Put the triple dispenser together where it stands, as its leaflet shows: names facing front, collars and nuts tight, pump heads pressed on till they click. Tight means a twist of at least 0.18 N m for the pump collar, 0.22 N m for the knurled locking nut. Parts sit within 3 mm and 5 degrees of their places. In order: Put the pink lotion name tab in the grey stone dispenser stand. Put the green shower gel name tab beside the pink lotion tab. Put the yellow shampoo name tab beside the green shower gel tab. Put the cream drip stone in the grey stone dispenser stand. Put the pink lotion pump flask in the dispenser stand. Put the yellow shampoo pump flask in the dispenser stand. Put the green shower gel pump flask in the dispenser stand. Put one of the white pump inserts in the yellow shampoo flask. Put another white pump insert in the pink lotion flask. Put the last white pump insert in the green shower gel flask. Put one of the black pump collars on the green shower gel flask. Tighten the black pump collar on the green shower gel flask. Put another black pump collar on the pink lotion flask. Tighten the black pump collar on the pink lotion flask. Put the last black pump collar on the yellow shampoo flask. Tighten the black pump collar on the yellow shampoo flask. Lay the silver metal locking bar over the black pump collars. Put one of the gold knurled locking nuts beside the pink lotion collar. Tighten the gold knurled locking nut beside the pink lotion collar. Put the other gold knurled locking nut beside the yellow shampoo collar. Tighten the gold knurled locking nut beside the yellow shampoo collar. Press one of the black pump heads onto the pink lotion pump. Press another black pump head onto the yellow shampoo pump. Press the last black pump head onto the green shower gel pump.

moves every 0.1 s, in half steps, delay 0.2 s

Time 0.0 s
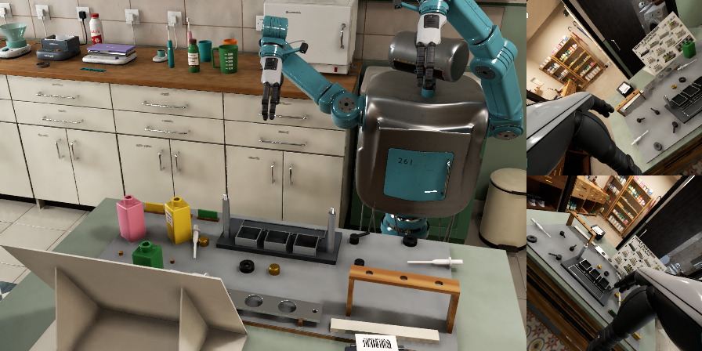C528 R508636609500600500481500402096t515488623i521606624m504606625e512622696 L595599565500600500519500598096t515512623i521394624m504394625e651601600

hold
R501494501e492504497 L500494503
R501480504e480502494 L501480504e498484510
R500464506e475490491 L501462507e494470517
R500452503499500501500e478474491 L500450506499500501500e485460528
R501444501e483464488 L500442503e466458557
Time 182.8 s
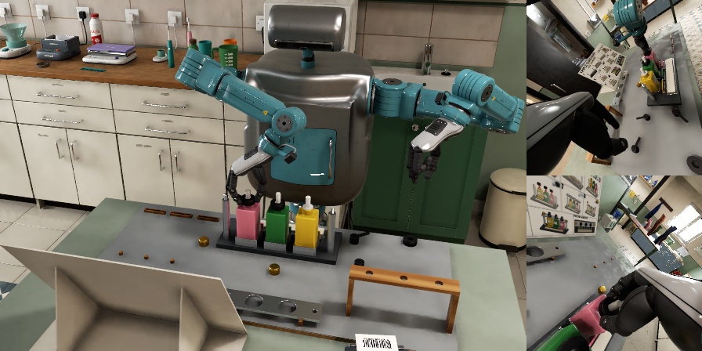C528 R492671544502600500403502523028t515525624i525568626m506568625e463603583 L591646524500600500586500551011t515472624i515435626m506457574e655632580

R500500500500582502500e580464513
R501498498498554500500e566470514
R501496498
hold
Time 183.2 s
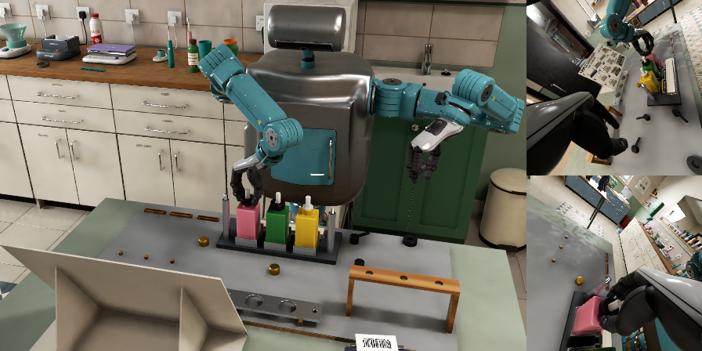C528 R492671544501600499434502575028t515525624i525568626m506568625e477599584 L591646524500600500586500551011t515472624i515435626m506457574e655632580

Rt503512497i498493498m501495498
R500500502500500500500
hold
Rt501509498i499495499m500496499
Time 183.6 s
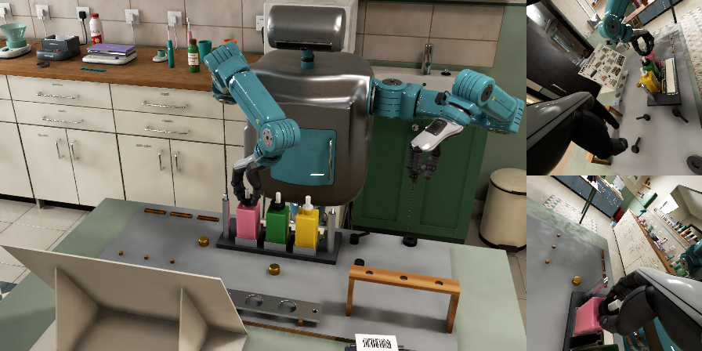C528 R492671544501600499435502576029t515525624i524568626m507568625e478599585 L590646524500600500586500551011t515472624i515435626m506457574e655632580

R500500500500502500500t500503500i500498500m500499500
Rt500499500i500501500m500501500
Rt500499500i500501500m500501500
R500500500500494500500t500499500i500502500m500502500
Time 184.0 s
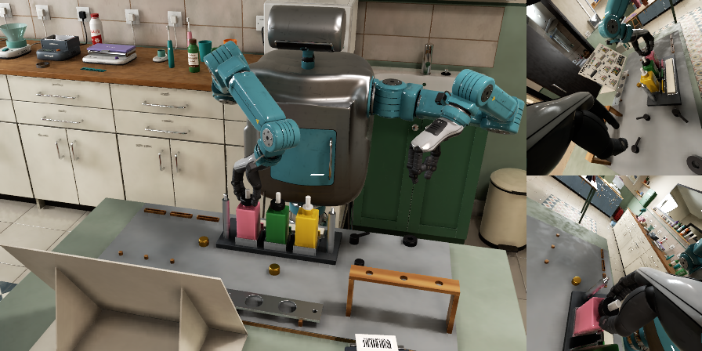C528 R492671544501600499436502577031t515523625i524569626m507569625e478599584 L590646524500600500586500551011t515472624i515435626m506457574e655632580

R500500500502470500500t500498500i500502500m500503500e490496502
R500500500502442500500t500495500i500506500m500506500e468498502
R499502502500416500500t500496500e447500501
R500502500500398498500i500503500e436498506
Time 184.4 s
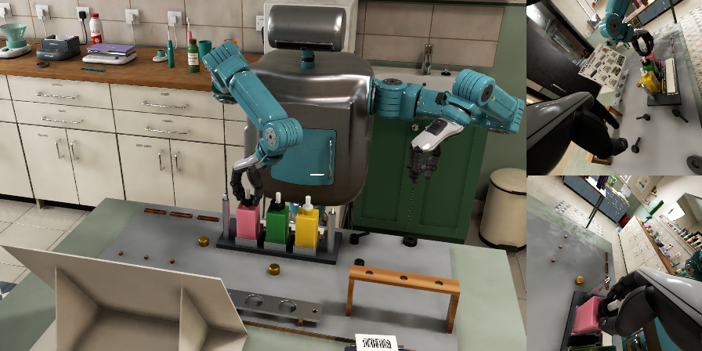C528 R492671544502600500421501561037t515520625i524573626m507573625e475598585 L591646524500600500586500551011t515472624i515435626m506457574e655632580

R502500500500390498500e438488514
R500498500498388500500
R500498500498390500500
R500500500500390500500
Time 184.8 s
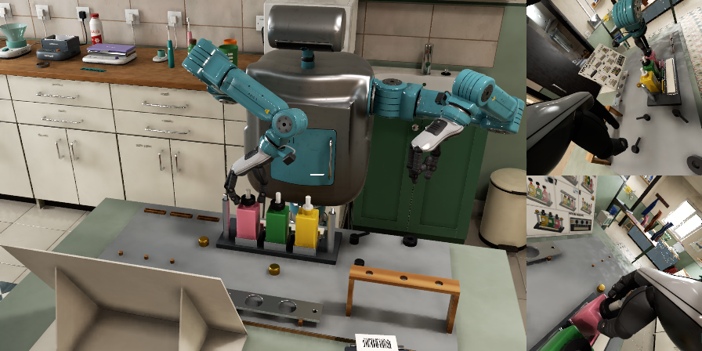C528 R492671544502600501401502486043t515518625i524576626m507576625e462596587 L590646524500600500586500551011t515472624i515435626m506457574e655631581

R500500500500390498500e421490537
R499500502501390498500
R499500502502390500500e404512545
R500502500500390498500e409522546
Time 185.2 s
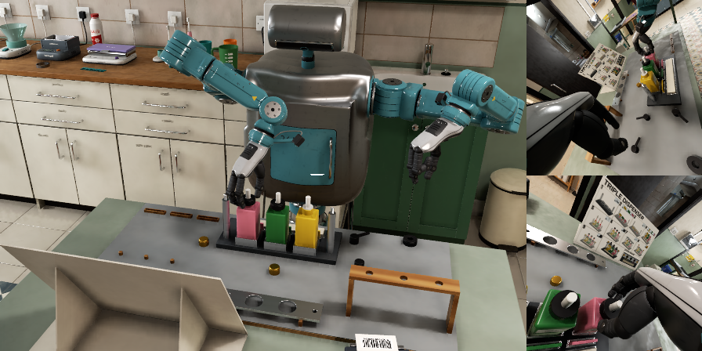C528 R492671544501600503444502417043t515518625i524576626m507576625e445594595 L590646524500600500586500551011t515472624i515435626m506457574e655632580

R498502500500392498500
R498500500500396498500
R498500499500406498500e446536530
R497500497500418498500
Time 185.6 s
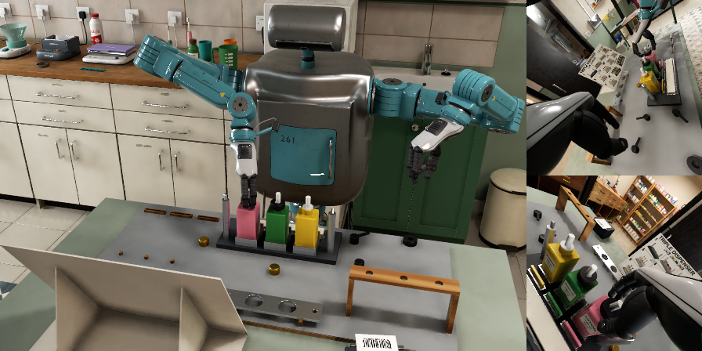C528 R492671545498600502521503402043t515518625i524576626m507576625e427600604 L590646524500600500586500551011t515472624i515435626m506457574e655632581

R499500496501424498500
R500502498501422498500e471574491
R500502498500418500500e478598479
R498502499500412500500e495606466
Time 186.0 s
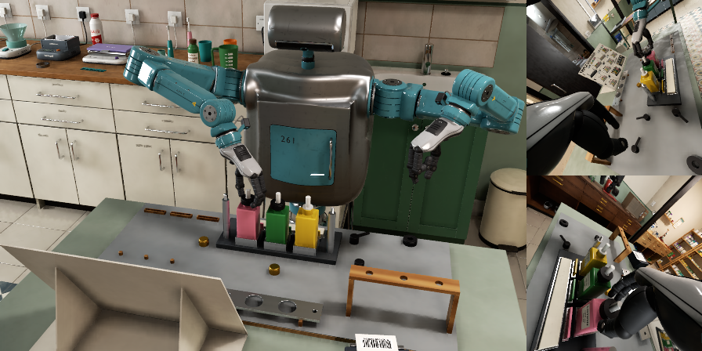C528 R492671544498600502573502432043t515518625i524576626m507576625e420611605 L591646524500600500586500551011t515472624i515435626m506457574e655632580

R498502499500400500500
R498504499500390500500
R500500498500388500500
R502500500500388500500
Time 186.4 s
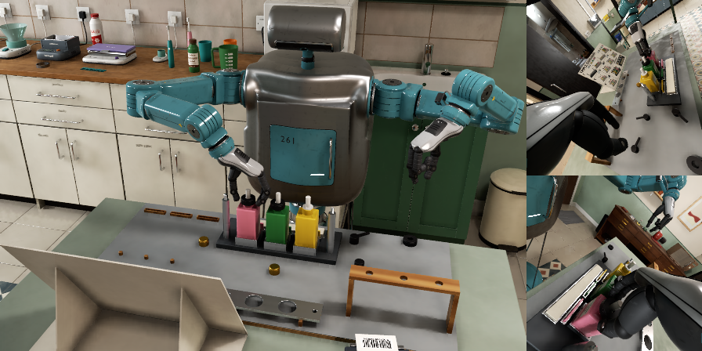C528 R491671544498600500600502497043t515518625i524576626m507576625e423628596 L590646524500600500586500551011t515472624i515435626m506457574e655632580

R502500500498388500500e587498438
R502500500498388500500
R500498500499388502500e597480452
R502498500499396502500e590468465
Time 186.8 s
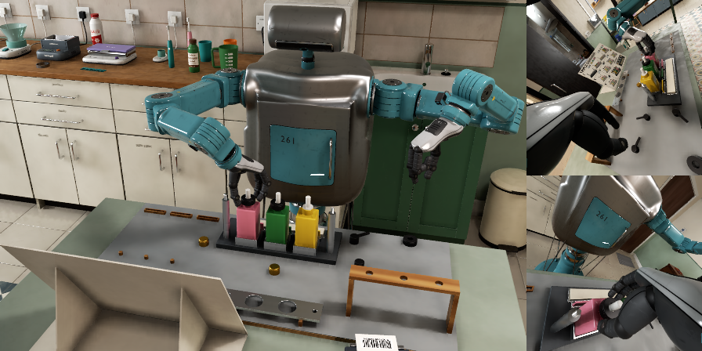C528 R492671544501600498570501572043t515518625i524576626m507576625e440630584 L590646524500600500586500551011t515472624i515435626m506457574e655632580

R500498498499414504500e573460479
R498498499499440504500e549464490
R498498499499470502500
hold
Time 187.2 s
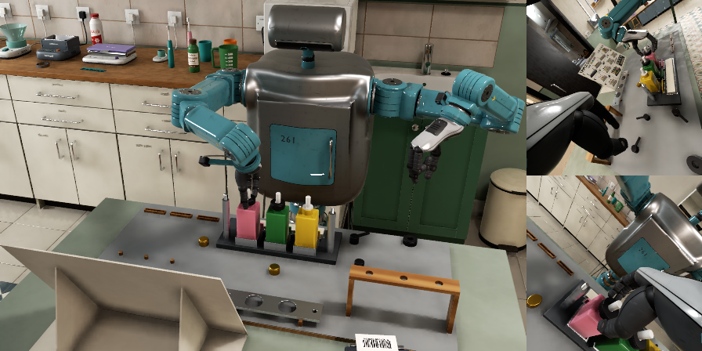C528 R492671544501600499514501599043t515518625i524576626m507576625e455624579 L591646524500600500586500551011t515472624i515435626m506457574e655632580

R500500498499500502500
hold
Rt500506500i500493500m499495500
R500500500t500512500i500488500m499489500
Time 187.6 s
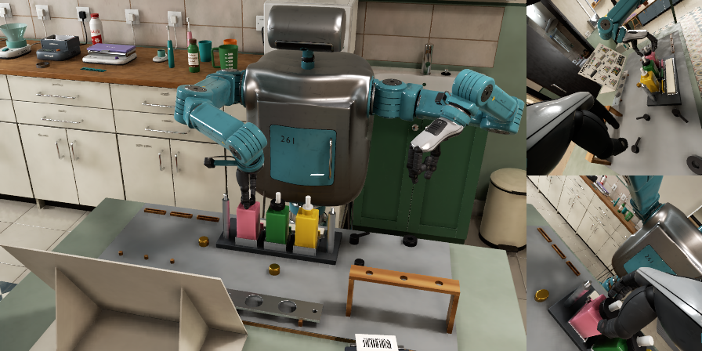C528 R492671544501600499510501600043t515518625i524576626m507576625e456623579 L590646524500600500586500551011t515472624i515435626m506457574e655632580

R500500500500502500500t500509500i500491500m500491500
Rt501509498i499496498m500497498
R500500500500514500500t502523493i498490496m500492496
R500500500500540500500t504535486i497484494m499486493
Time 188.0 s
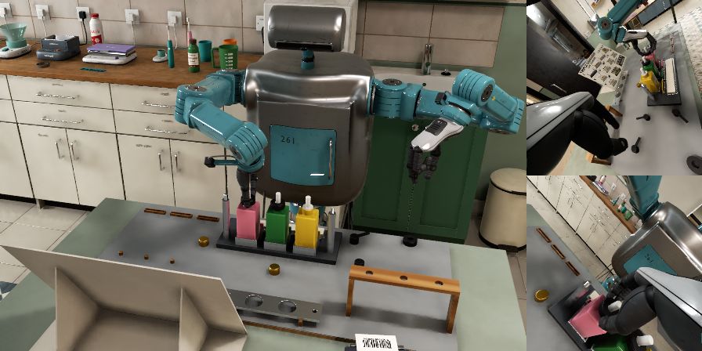C528 R492671544500600499511501599030t515524625i524568626m506569626e456623579 L590646524500600500586500551011t515472624i515435626m506457574e655632580

R498500500500568500500t504534486i497482494e451498517
R498500500500592500500t505534486i497480494m499483493
R498500500500606500500e411490541
R500500502500612500500
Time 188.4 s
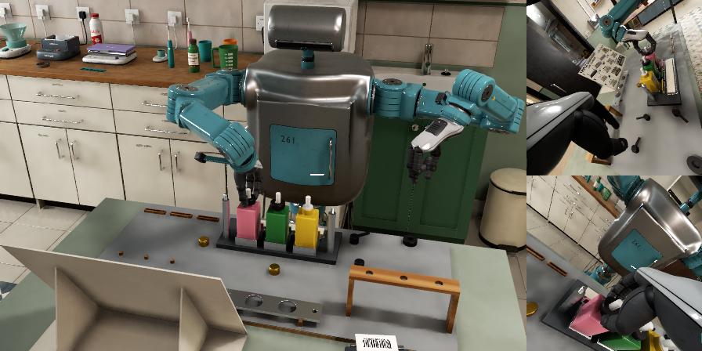C528 R492671544499600498554502584027t514527624i524569625m506569625e446623582 L590646524500600500586500551011t515472624i515435626m506457574e655631581

R500500502500614500500m500483494
R500500500500612498500e416476569
R498500500500610498500
R500500500500608500500
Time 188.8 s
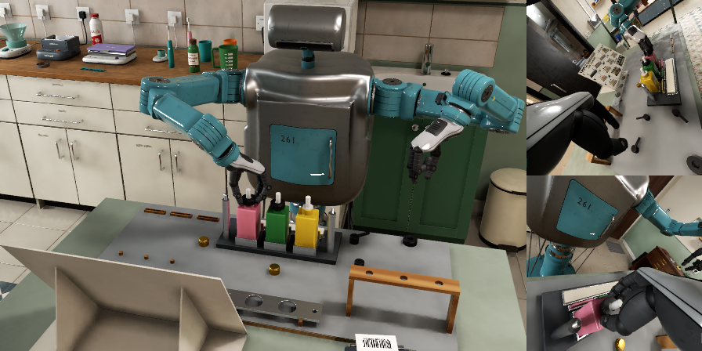C528 R492671544497600499599503517027t515527624i524569625m506569625e428620594 L590646524500600500586500551011t515472624i515435626m506457574e655632581

R500500502500600500500e478434551
R500498502500586498500
R500498502498578499500e525406533
R502500500498572500500
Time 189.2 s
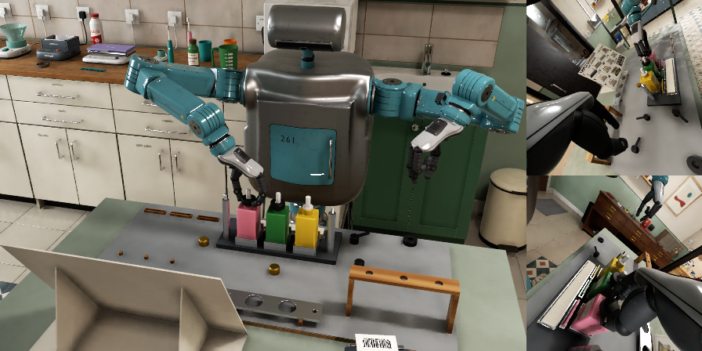C528 R492671544498600502584503446027t515527624i524569625m506569625e422607605 L590646524500600500586500551011t515472624i515435626m506457574e655632580

R500498502500568500500
R500498502502566500500e565424510
R500500502502566500500t504531488i498482494m500485494e543462499
R500502500502576501500t503524492i499485496m500489496e518498483
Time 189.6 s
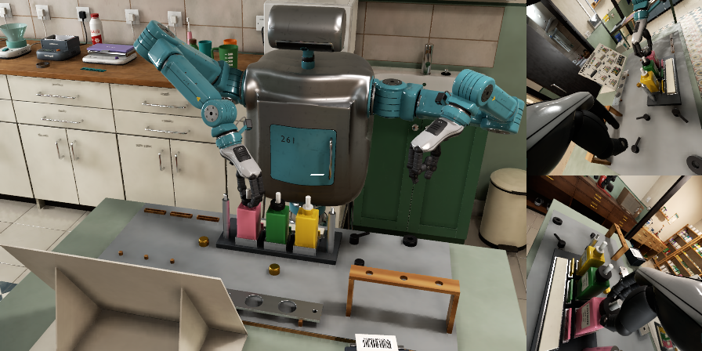C528 R492671544499600502547502412027t515527624i524569625m506569625e434588609 L591646524500600500586500551011t515472624i515435626m506457574e655632580

R500500498500590502500t503527490i498483495m500487495e513522464
R500500498500602502500t504533487i497481494m499484494
R502502500500610500500t505534486
R502502501500612502500e580506449
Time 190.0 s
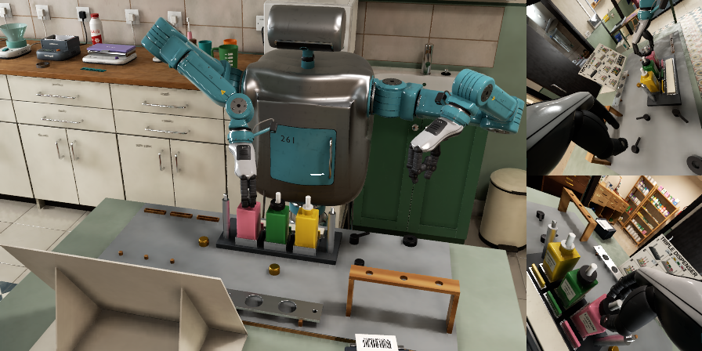C528 R491672544500600503485503401027t514527624i524569625m506569625e440588603 L590646524500600500586500551011t515472624i515435626m506457574e655631580

R500504500500614502500i497480494e556544436
R500506500502606501500e542560438
R500504502502588501500
R501504504502562501500
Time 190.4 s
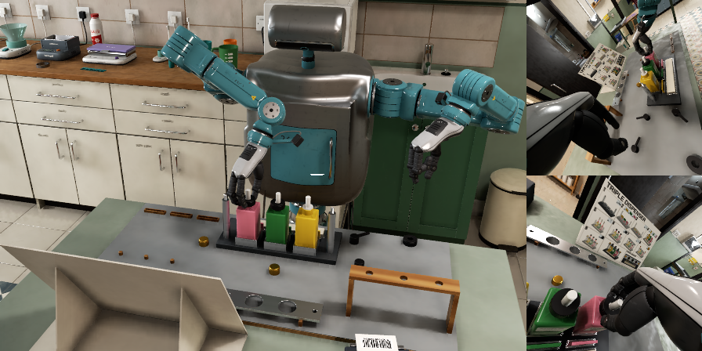C528 R492672544502600501418502442027t512526624i524568625m506569625e453595591 L590646524500600500586500551011t515472624i515435626m506457574e655632580

R501504504502530500500t511535486i498484495m500482493
R501504504502510500500
hold
Rt515535486
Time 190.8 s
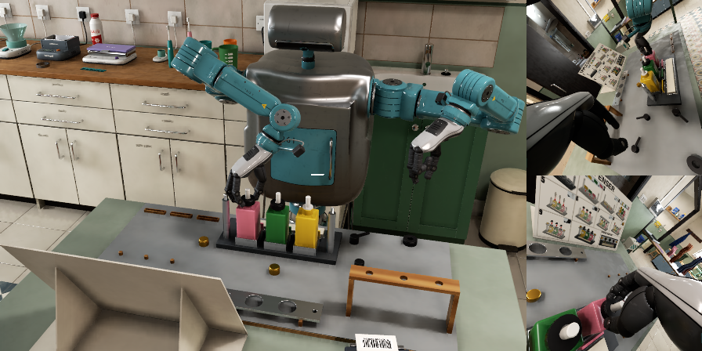C528 R492672544501600500406501467026t508527623i525566625m507570625e458597588 L590646524500600500586500551011t515472624i515435626m506457574e655632580

Rt509520495i498491498m499489497
Rt500502500i500499500m500499500
Rt500499500i500501500m500501500
Rt500499500i499502500m500501500
Rt501499500i499502500m500502500
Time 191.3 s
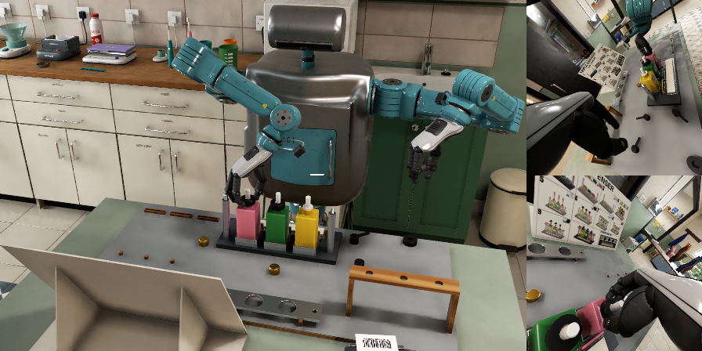C528 R492672544501600500406501467029t507525624i526566625m507571626e458597588 L590646524500600500586500551011t515472624i515435626m506457574e655632580

Rt501498500i500502500m500502500
Rt504492500i499508500m500507500
Rt505493501i499509500m499505500
Rt505496501i499505500m499502500
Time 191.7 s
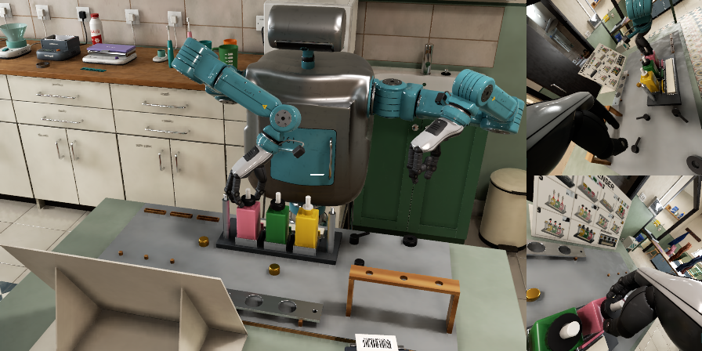C528 R492672544501600501405502467034t508523624i526570625m508573626e458597588 L590646524500600500586500551011t515472624i515435626m506457574e655632580

Rt504500500i499500500m499498500
hold
hold
Rt501500500
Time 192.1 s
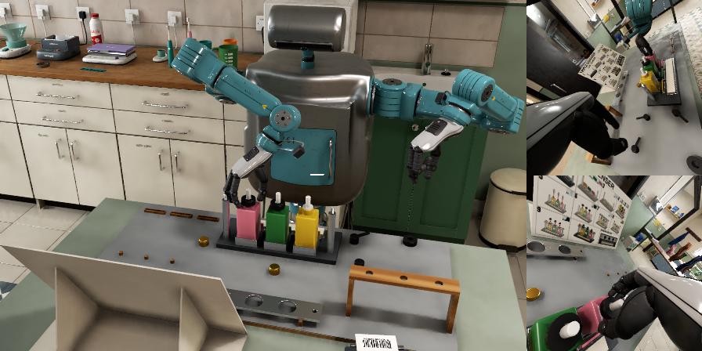C528 R492672544502600501405502468042t514518624i524575625m506575626e458597588 L590646524500600500586500551011t515472624i515435626m506457574e655632580

Lt500503501i500495501m500500503
Lt500515503i501483502m499497519
Lt500529502i504471501m498476542
Lt501532499i506469498m498453545
Lt500525496i506478496m501443528
Li505488497m502466508
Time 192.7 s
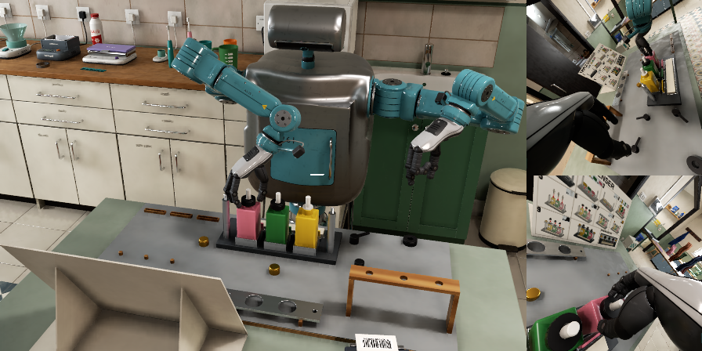C528 R492672544502600501405502468042t515518624i524575625m506575626e458597588 L590646524500600500586500551050t515493627i518411628m505445608e655632580

Lt500507498m502480500
hold
hold
R500496500 L501510504500508500500t500498501i500502501m500502500
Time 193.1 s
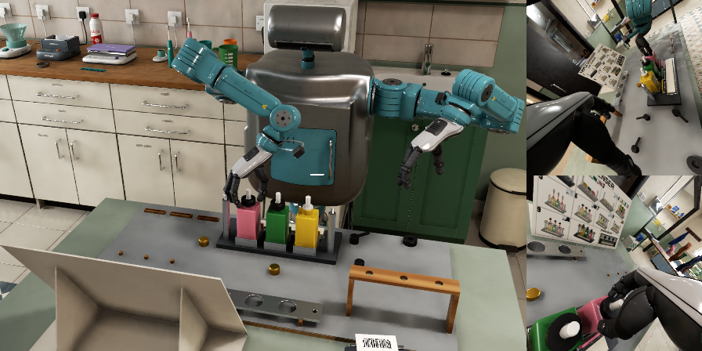C528 R492672544502600501405502468042t515518624i524575625m506575626e458597588 L590646524500600500586500551096t515512623i524394624m506396626e655632580

R500488500 L502522510500518500500t500492502i500508502m500509500
R500478500 L504540517500532500500t500488501i500512501m500512500
R498468500500498500500 L508558525500546500500t500487501i500512500m500511500
R495460505500494500500 L510576532502558500500i500510499m500512500
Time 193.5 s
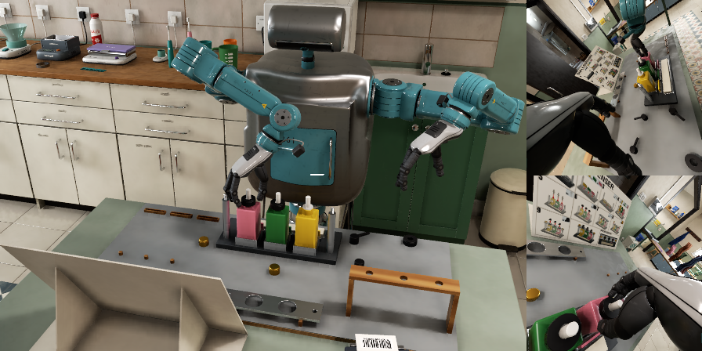C528 R492671544502600501405502468042t515518624i524575625m506575626e457596588 L591649526500600500590500543093t515508624i524400626m506400625e656633582

R493454514500486500500 L509586537502566500500i500511500m500512500
R485452529500472500500 L510590539500570500500t500497498i500511500m500511500
R472454542500458500500 L510590541500570500500t500493499i500505500m500505500
R455462551500446500500 L510590541500570500500t500490500i500504500m500503500
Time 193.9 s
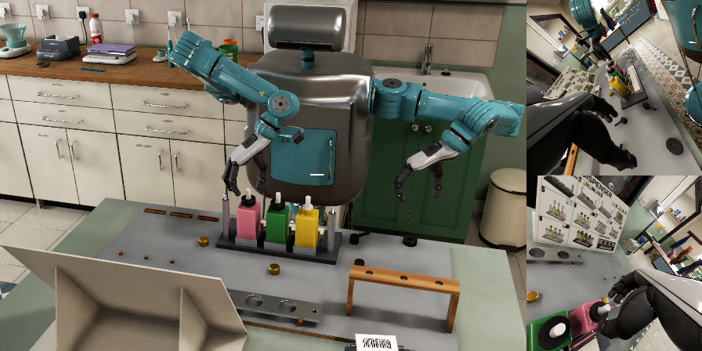C528 R491662546501600501408502460042t515518624i524575625m506575626e452591594 L593666533500600500600500500066t515496625i524415625m506415626e658637584

R441472552500436500500 L510588539500570500500t500493500i500505500m500505499
R427484546500432500500e376518596 L508580533500564500500t500499500i500502500m500502500
R417494540500432500500e373540609 L507566529500554498500t500499500i500501500m500501500
R412498535500432500500 L505546521500538498500t500499500i500498500m500499500
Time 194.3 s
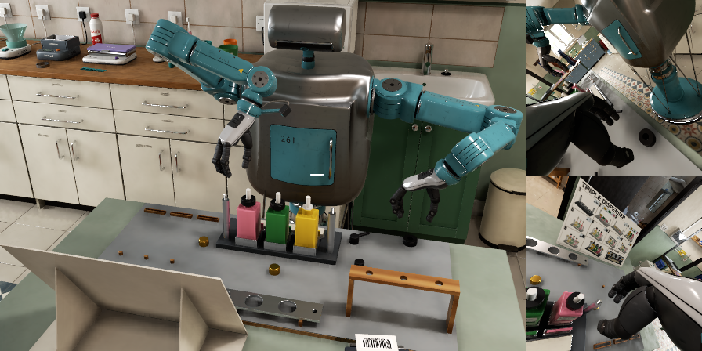C528 R480654557501600501433501426042t515518624i524575625m506575626e429590611 L595686541500600500587501450051t515487625i524422625m506422625e656642582

R409498532500430500500 L503528512500522500500t500498500i500499500m500499500
R408494526500430500500 L501514506502510500500
R406488518502432500500
R405482508500432500500
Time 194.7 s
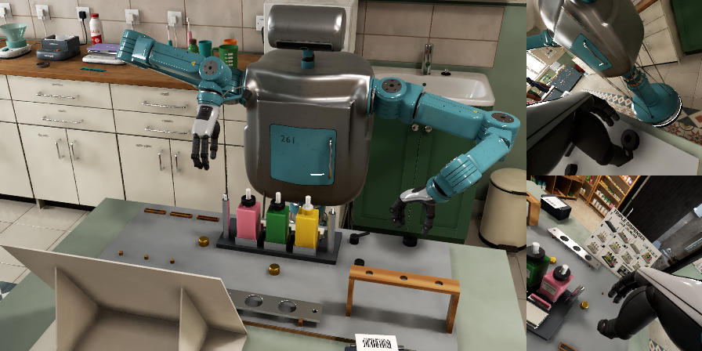C528 R461653564500600501479501402042t515518624i524575625m506575626e406608637 L596694545500600500572500430051t515487624i524421625m506421625e654644580

R408478503500432500500
R417476499498438500500
R429478497498446500500
R450486498498462500500
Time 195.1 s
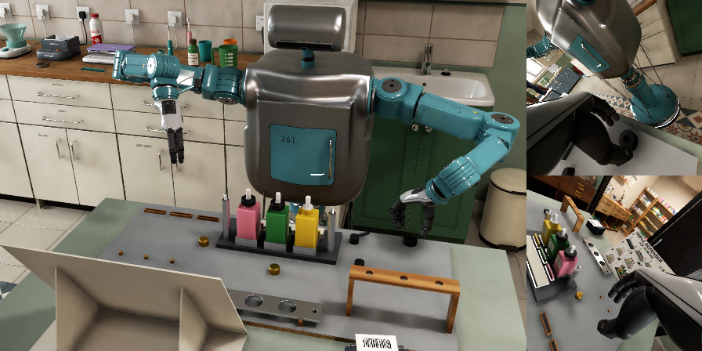C528 R441649565500600501528501404042t515518624i524575625m506575626e401621650 L596695545500600501571501430051t515486624i524421625m506421625e654644580

R471492499500478500500
R485496500500490502500
hold
hold
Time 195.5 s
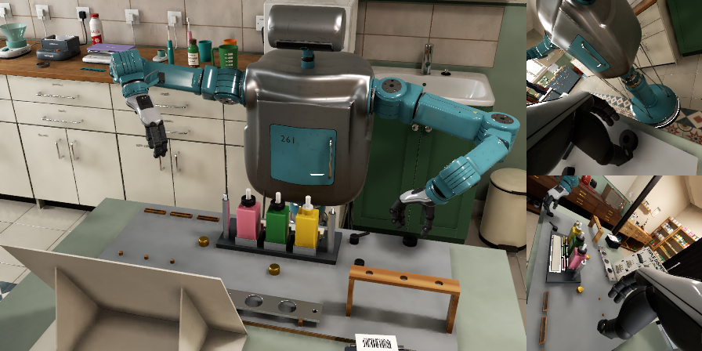C528 R431646565501600500550500414042t515518624i524575625m506575626e401622650 L596695545500600501572501430051t515486624i524421625m506421625e654644580

hold
L501506498
L501516498498500500500
L500528498
